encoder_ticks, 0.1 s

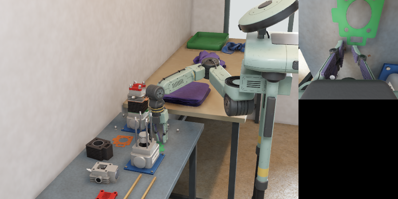R joints 69 97 -93 125 100 -87 -29, 590 -40 22, -12 1 -99, 99 -9 -12, 23. Torso joints 601. Base. Camera 188 1638 992, 24 -88 -40, -97 -25 -3
2830,3155,992,3471,3189,1061,1716,23,601,0,0,2048

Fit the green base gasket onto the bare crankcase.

2834,3160,1005,3480,3175,1069,1725,51,602,0,0,2048
